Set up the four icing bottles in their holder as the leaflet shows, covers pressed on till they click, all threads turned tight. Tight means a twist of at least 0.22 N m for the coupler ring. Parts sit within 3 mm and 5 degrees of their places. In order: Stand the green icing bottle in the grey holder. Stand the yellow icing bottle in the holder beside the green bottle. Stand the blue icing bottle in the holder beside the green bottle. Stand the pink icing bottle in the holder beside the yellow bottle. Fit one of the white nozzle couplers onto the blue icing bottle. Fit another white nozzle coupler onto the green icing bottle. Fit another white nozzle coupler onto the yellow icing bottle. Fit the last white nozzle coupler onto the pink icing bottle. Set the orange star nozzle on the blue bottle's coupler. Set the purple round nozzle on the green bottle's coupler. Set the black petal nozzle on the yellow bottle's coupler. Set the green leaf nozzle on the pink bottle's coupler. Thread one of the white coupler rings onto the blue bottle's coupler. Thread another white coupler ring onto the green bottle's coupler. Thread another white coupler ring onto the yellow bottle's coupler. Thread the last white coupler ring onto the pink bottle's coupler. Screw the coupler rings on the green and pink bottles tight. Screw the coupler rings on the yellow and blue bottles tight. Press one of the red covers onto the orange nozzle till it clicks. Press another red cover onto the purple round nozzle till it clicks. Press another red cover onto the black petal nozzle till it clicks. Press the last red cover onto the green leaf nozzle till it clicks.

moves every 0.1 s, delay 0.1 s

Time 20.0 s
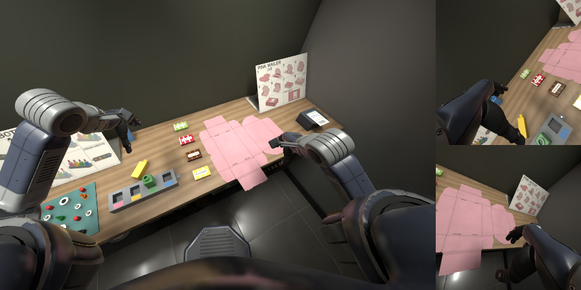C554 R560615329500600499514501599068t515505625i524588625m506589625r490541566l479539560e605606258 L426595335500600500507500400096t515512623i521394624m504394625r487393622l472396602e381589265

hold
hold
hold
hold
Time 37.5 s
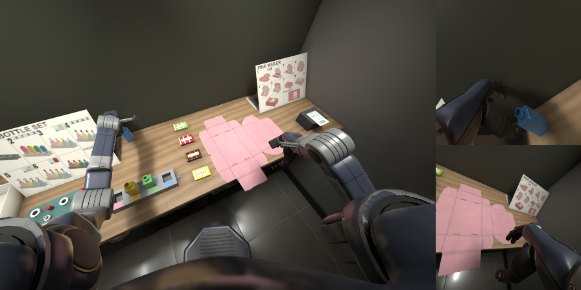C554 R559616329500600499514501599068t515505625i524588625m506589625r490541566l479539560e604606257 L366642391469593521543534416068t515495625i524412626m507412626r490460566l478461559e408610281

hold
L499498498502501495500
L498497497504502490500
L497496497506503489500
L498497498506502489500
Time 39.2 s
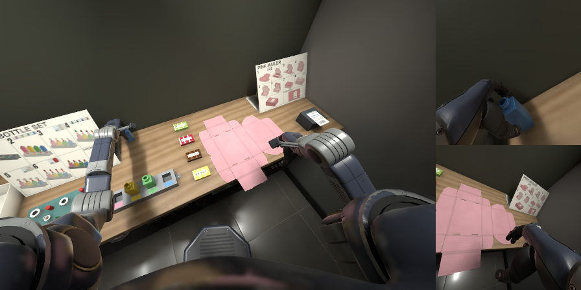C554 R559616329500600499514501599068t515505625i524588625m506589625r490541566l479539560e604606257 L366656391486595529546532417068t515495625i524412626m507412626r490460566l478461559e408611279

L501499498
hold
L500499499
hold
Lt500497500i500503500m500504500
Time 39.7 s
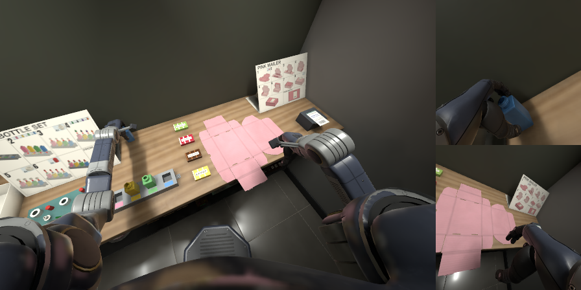C554 R559616329500600499514501599068t515505625i524588625m506589625r490541566l479539560e604606257 L366656391486595529546532417068t515495625i524412626m507412626r490460566l478461559e408611279

L500500499t500489500i500511500m500512500
Lm500512500
Lt500490500i500511500m500513500
Lt500491500m500506500
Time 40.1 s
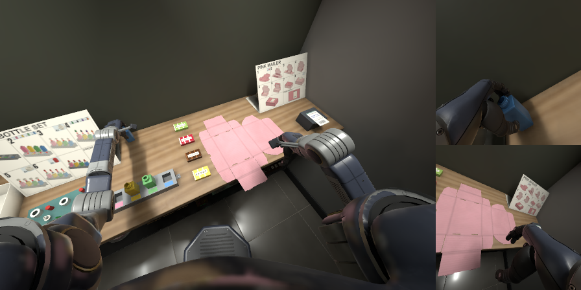C554 R559616329500600499514501599068t515505625i524588625m506589625r490541566l479539560e604606257 L366656391486595529546532417046t515485625i524423626m507425626r490460566l478461559e408611279

Lt500491500i500506500m500501500
L500499499t501497499i499504499m500504498
Lt502484496i499510498m499512496r500500497l501500498
Lt503472492i498516496m499517494
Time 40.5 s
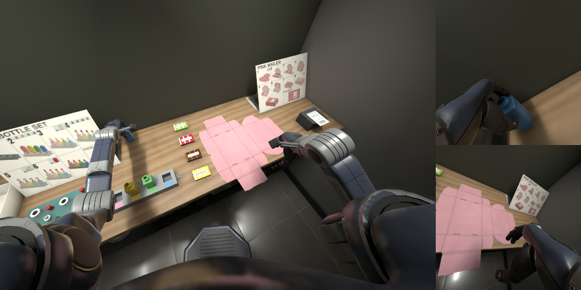C554 R559616329500600499514501599068t515505625i524588625m506589625r490541566l479539560e604606257 L366656391486595529546532417038t515482624i524428625m506429625r490460566l479461559e408611279

Lt503469491r500500497l501500497
Lt503468490i498516496m500517495r500500497
Lt502470491i499515496m500516495r500500497l501500498
Lt502473493i499514497m500515496r500500497l501500498
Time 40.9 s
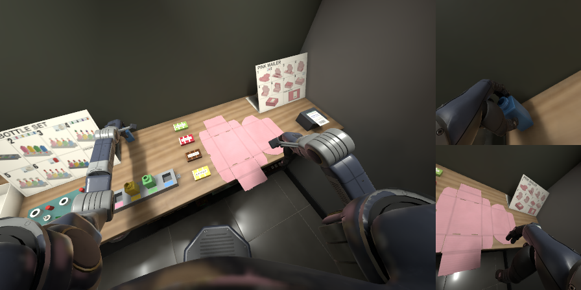C554 R559616329500600499514501599068t515505625i524588625m506589625r490541566l479539560e604606257 L366656391486595529546532417036t515480624i524429625m507430625r490460562l479461556e408611279

Lt501475494i499513497m499513496r500500497l500500498e504502503
Lt501478495i498511498m499512497l500500498e508503504
L501495499t501484496i499508498m499509497r500499497l500500498e508503504
L501484499t501486497i499506499m500508498l500499498e505502502
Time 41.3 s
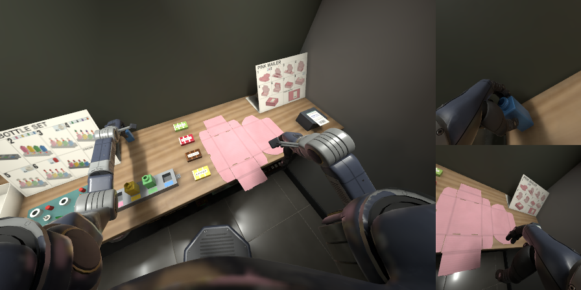C554 R559616329500600499514501599068t515505625i524588625m506589625r490541566l479539560e604606257 L366656391486595529546532417037t515481625i524430625m506430626r490460559l479461554e410612280

L508475493t501487498i500505499m500507498
L521473479500501500500t501484497i499506499r499499499l500499499
L532477468t501481496i499507498m499508497l500499499
L537483464500501500500r500499499
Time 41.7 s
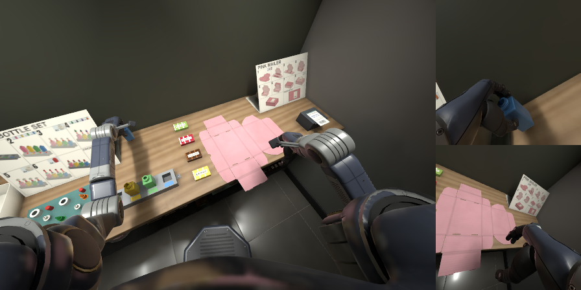C554 R559615329500600499514501599068t515505625i524588625m506589625r490541566l479539560e604606257 L374645383486595529545532417037t515482624i524430625m507430626r490459557l478459552e416619272

L539489464500502500500t501480496i499508498m499509497r500499499l500499499
L540492464t501478495m500510497
L540493464t502477495i499509498r500499499
L539494463499501500500
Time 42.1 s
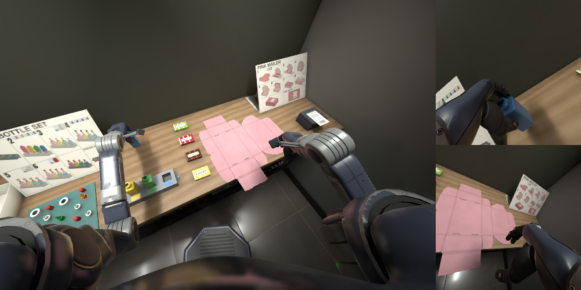C554 R559615329500600499514501599068t515505625i524588625m506589625r490541566l479539560e604606257 L389641369487594530544533416037t515482624i524430625m506431625r490458556l478458551e425625262

L539495463499502499500
L540496463
L540497463499501500500
L540498463500502500500
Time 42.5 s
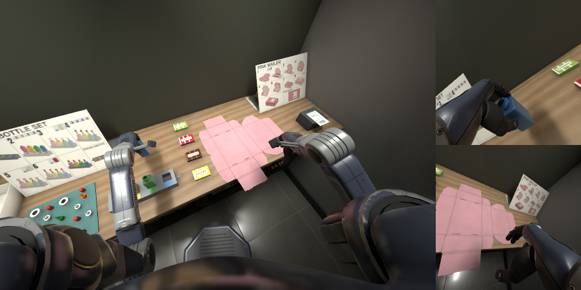C554 R559615329500600499514501599068t515505625i524588625m506589625r490541566l479539560e604606258 L408639351487595529542532415037t515482624i524430625m506430625r490457556l478458551e443630244

L540499463t501478495
L541499463
L539500464499501500500
L537503466499502500500e535480461
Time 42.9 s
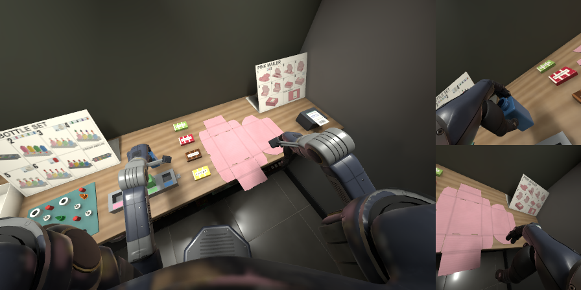C554 R559616329500600499514501599068t515505625i524588625m506589625r490541566l479539560e604606258 L425639335487595530541532415037t514482624i524430625m506430625r490457556l478458551e460625226

L531505471e529479464
L522506479500501499500e514484472
L513507487e502490482
L505506494
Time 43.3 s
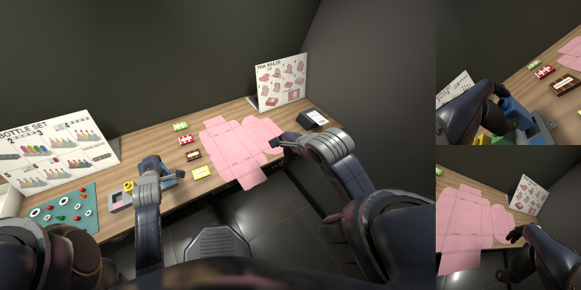C554 R559616329500600499514501599068t515505625i524588625m506589625r490541566l479539560e603606258 L436642326488595530540532414037t514482624i524430625m507430625r490457556l478458551e467618213

L501504498
hold
hold
hold
L499499499499501500500
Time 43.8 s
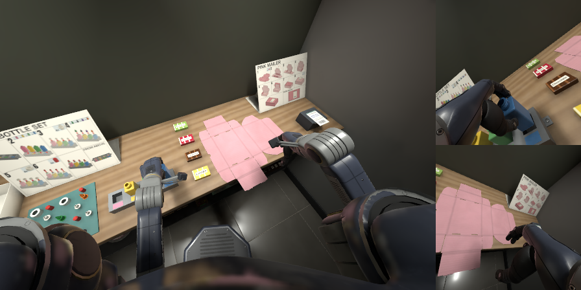C554 R559616329500600499514501599068t515505625i524588625m506589625r490541566l479539560e604606258 L436643326489595529540531414037t514482624i524430625m507430625r490457556l478458551e468618213

L498500500498501501500
L498502500498500501500
L499504499
L500504499
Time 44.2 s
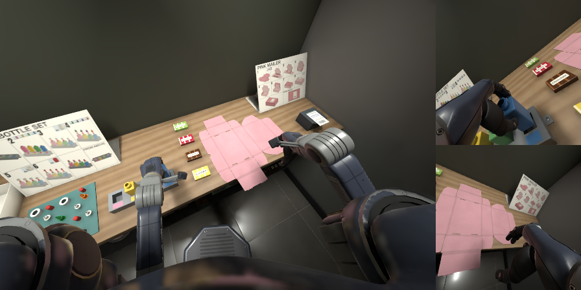C554 R559616329500600499514501599068t515505625i524588625m506589625r490541566l479539560e604606258 L436644326488596527539530413037t514482624i524430625m507430625r490457556l478458551e467619214

L500504499
L500505498
L500505498
L499505499
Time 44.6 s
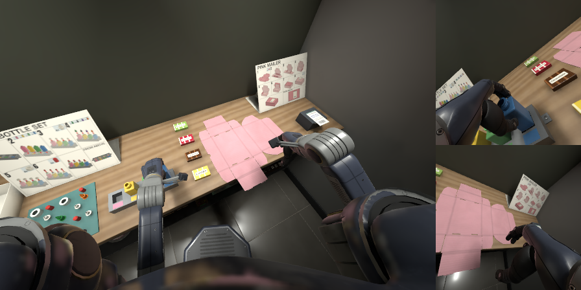C554 R559616329500600499514501599068t515505625i524588625m506589625r490541566l479539560e604606258 L436647326488596527539530413037t514482624i524430625m507430625r490457556l478458551e467618213

L499505499
L499505499
L499505498
L500504498
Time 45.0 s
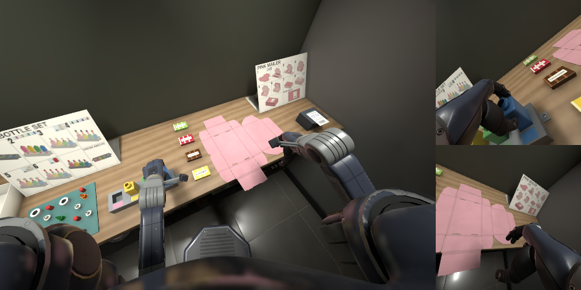C554 R559616329500600499514501599068t515505625i524588625m506589625r490541566l479539560e604606258 L436649326488595527539530413037t514482624i524430625m507430625r490457556l478458551e467618213

L500504499
L499505499
L499505499i499508499
L500505499
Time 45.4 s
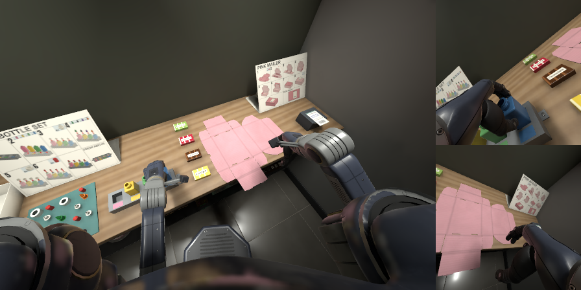C554 R559616329500600499514501599068t515505625i524588625m506589625r490541566l479539560e604606258 L436652326488595527539530413037t514482624i524430625m507430625r490457556l478458551e468618213

L499504499
L499504499t502481496m499509497
L500503499
Lt501482496i500507498
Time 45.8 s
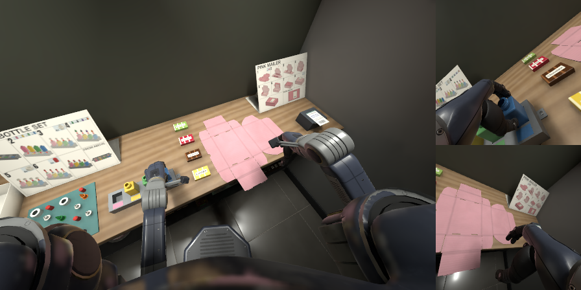C554 R559616329500600499514501599068t515505625i524588625m506589625r490541566l479539560e604606258 L436654326488595527539530413037t515482624i523430626m506430625r490457556l478458551e468618213

hold
hold
Lt501480496
hold
Lt502479495i499508498
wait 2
L499499499t501485497i499506499m500507498
Lt500496500i500502500m500502500
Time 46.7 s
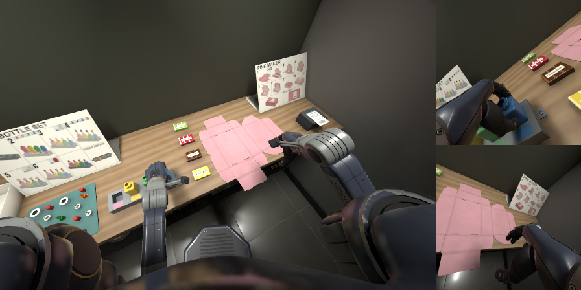C554 R559616329500600499514501599068t515505625i524588625m506589625r490541566l479539560e604606258 L436654326488595527539530413037t515482624i524430625m506430625r490457556l478458551e468618213

L499498499t500501500i500499500m500499500
L499497499t500502500i500498500m500498500
L499496499t500503500i500496500m500496500
L500494498t500504500i500495500m500495500
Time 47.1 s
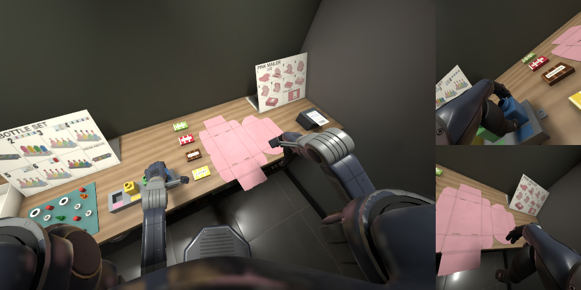C554 R559616329500600499514501599068t515505625i524588625m506589625r490541566l479539560e604606258 L436653326488595527539530413041t514484624i524428625m506428626r490457556l478458551e468618213

L500488498t500511500i500487500m500486500r500501502l500501501
L499479499499500500500i500487500m500486500r500502506l501502505
L498467500496500498500t501506500i500490500r500501504l500501504
L497459501492500496500m500496499r500501507l501501506
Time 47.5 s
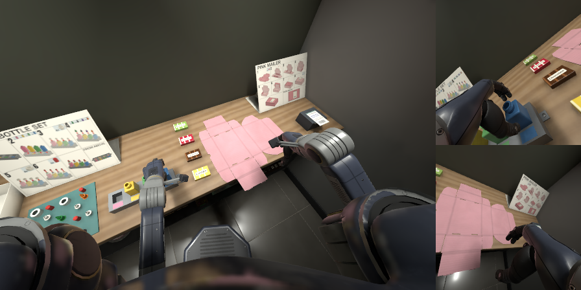C554 R559616329500600499514501599068t515505625i524588625m506589625r490541566l479539560e604606258 L436648326488596527539529413062t514493625i524416626m506416626r490459558l478460552e467618213

L495461502489500494500
L493466502487500494500r500501505l501501504
L491472501487500494500l500500502
L489479500488500495500l500500501
